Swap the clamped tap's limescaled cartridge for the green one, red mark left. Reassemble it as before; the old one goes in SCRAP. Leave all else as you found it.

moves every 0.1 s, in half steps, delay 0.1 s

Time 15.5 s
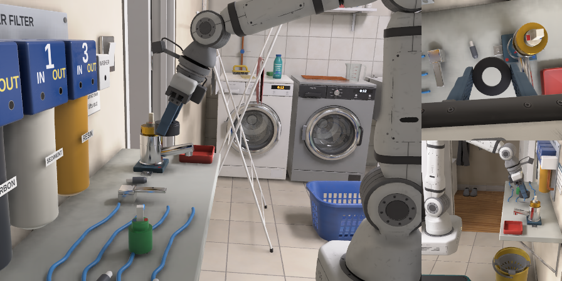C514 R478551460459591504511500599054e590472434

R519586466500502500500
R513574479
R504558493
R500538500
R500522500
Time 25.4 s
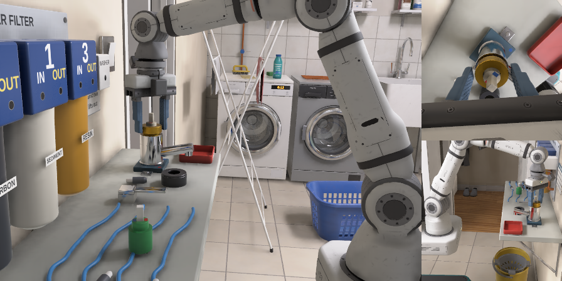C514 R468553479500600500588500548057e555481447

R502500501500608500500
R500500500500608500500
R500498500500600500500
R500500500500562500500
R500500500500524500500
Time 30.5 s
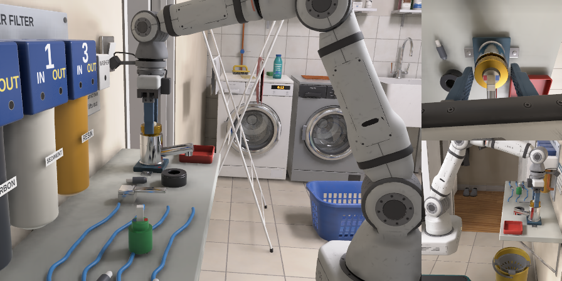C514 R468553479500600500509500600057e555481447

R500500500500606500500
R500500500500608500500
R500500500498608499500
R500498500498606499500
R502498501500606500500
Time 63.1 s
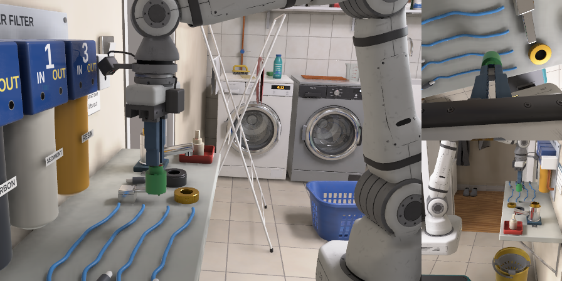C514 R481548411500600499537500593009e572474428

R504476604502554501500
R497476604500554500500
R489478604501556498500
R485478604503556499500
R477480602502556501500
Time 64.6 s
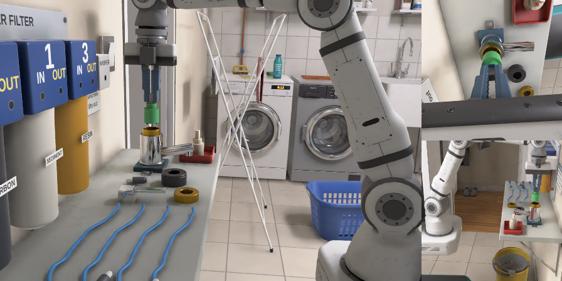C514 R468536479500600499600500493009e556480447

hold
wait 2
R500502500
R500506500
R500510500
R500512500
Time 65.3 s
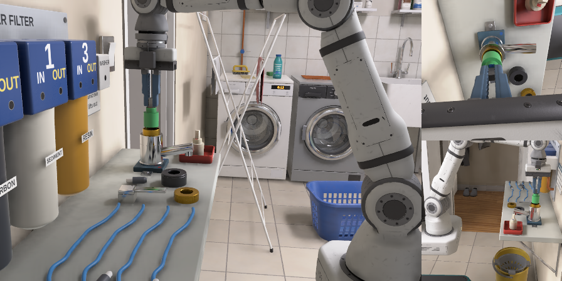C514 R468538479500600500600500493009e556480447

R500512500
R500512500
R500510500
R500514500
R500518500
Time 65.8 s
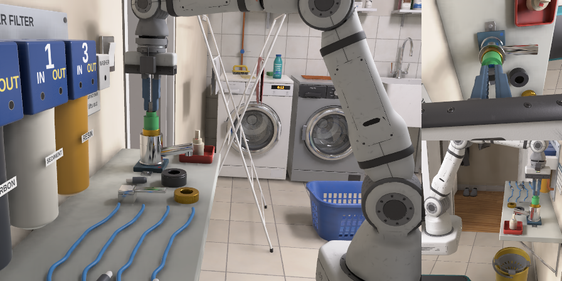C514 R468541479499600500600501493009e556480447

R500518500
R500518500
R500522500
R500522500
R499522502
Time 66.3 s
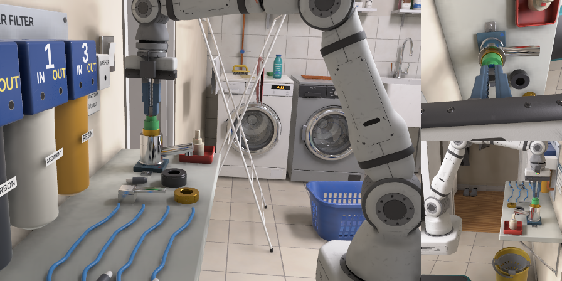C514 R468544479499600500600501493009e556480447

R499522502
R500522500
R500522500
R500522500
R498522499
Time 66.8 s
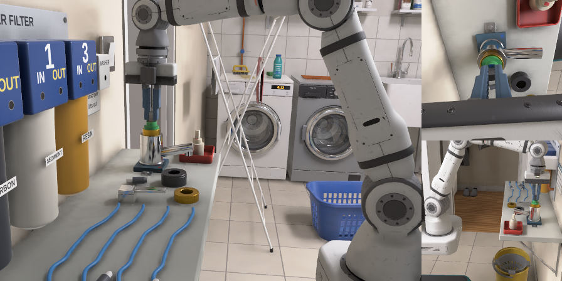C514 R468547479499600500600501493009e556480447

R498522499
hold
R497502501
hold
hold
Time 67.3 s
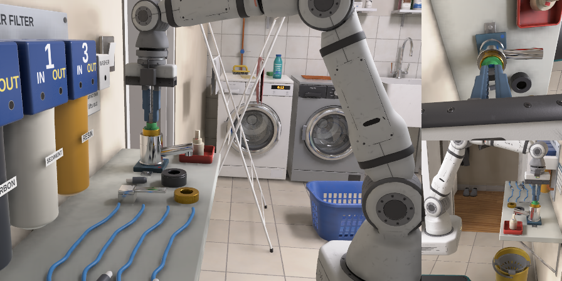C514 R468547479500600500600500493009e556480447

hold
hold
hold
R500502500500500500517
hold
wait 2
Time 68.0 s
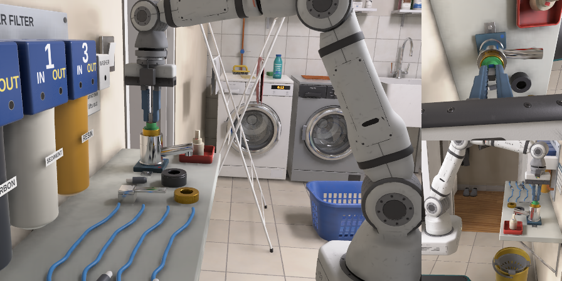C514 R468547479500600500600500493016e556481447

hold
hold
R500496500
R500486500
R501474498500500500540
R504462493500494500540
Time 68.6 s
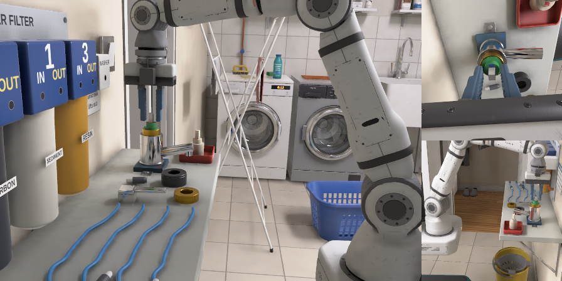C514 R468546479500600500600500493026e556480447

R509458484500486500540
R517480468500470500539
R524506453500454500500
R530524442500444500500
R533530437500438500500
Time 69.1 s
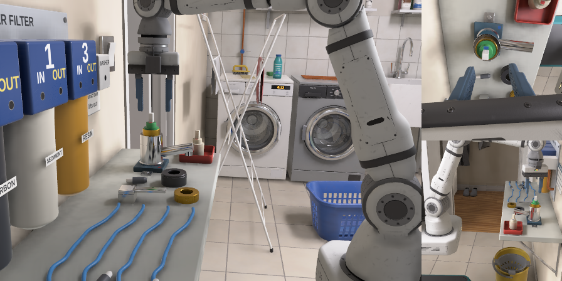C514 R471541473500600500599500514055e560478444

R534532435500436500500
R535532433500436500500
R535532433498436499500
R534532435498436499500
R532532435500436500500
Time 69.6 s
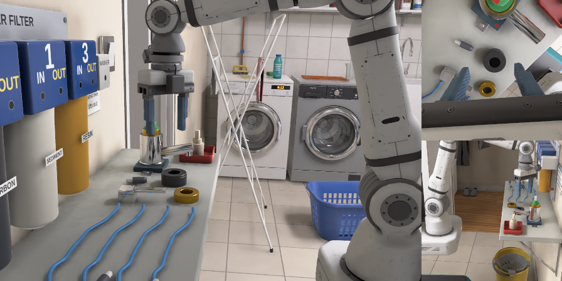C514 R480549455500600500574500567067e571474437

R532532435500438500500
R534532435500438500500
R533532437498438499500
R530530442498444499500
R522528452500456500500
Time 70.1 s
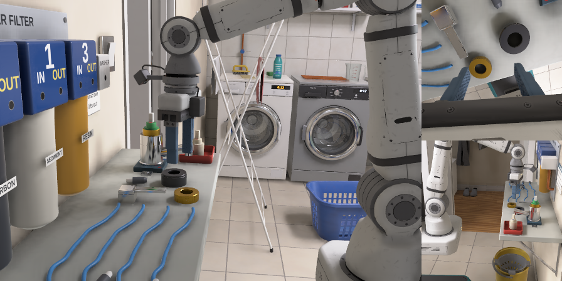C514 R489558438500600500525500597067e579473434

R513528473500474500500
R506528489498488499500
R501518498
R500506500
hold
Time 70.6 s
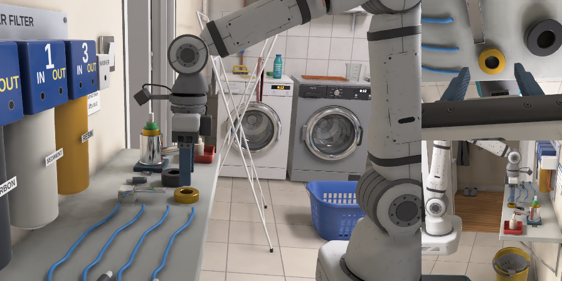C514 R492565431500600500502500600067e580473433

hold
R500510500
R500520500
R500534500
R500540500
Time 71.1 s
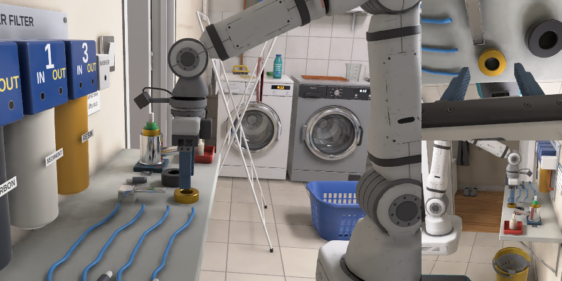C514 R492567431500600500503500600067e579473433

R499538502
R500528500
R500514500
hold
hold
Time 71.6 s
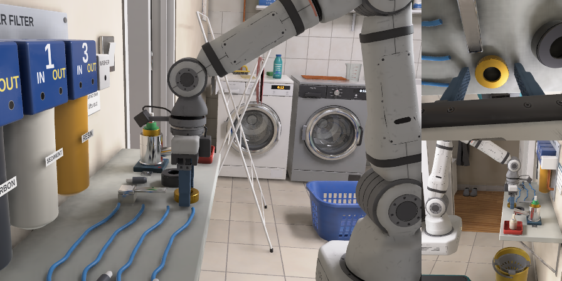C514 R492575431500600500503500600067e575473433

R500500500502500501460
R500500500502500501460
R500500500500500500460
hold
R500500500500500500460
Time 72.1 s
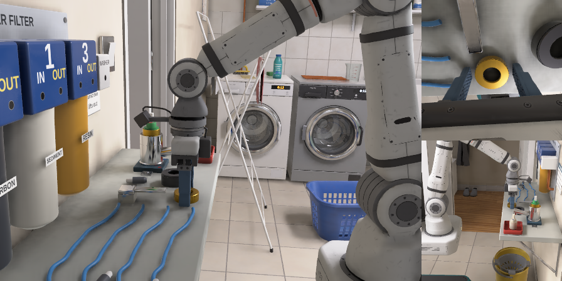C514 R492575431500600500503500600058e575473432

R502498501500500500460
R502498501500500500490
R500500500500500500490
R500500500500500500490
hold
hold
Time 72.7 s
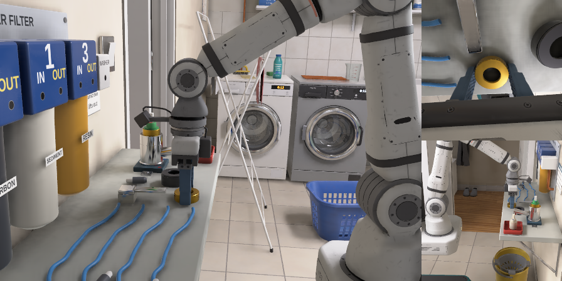C514 R492575431500600500503500600048e575473433

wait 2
R500486500
R499470502500498500500
R495450509500488500500
R489436520500474500500
R483436532500456500500
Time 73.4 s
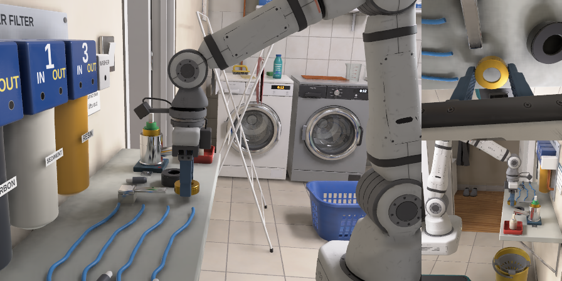C514 R492568433500600500496500600048e578473433

R480442542500444500500
R477446545500438500500
R477446545500436500500
R477444545500436500500
R476446547502438501500
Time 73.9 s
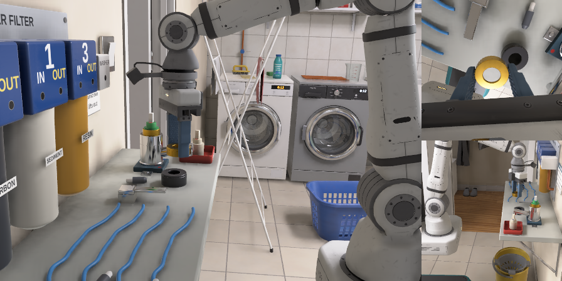C514 R486554443500600500451501587048e577473434

R476448547502438501500
R476450547500438500500
R475458551500436500500
R472466554499436502500
R471476556500438500500
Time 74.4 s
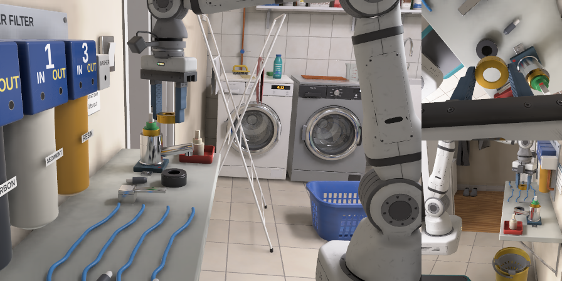C514 R480540456500600500411500546048e571474437

R470482560502438501500
R469492563502436501500
R469498563499438502500
R470510558500446500500
R474520548502454501500
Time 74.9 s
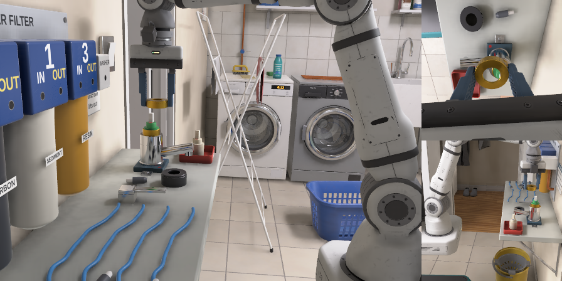C514 R471537473500600499401500485048e559479445

R484538529502470501500
R494552513500488500500
R499546504
R500534500
R501518498
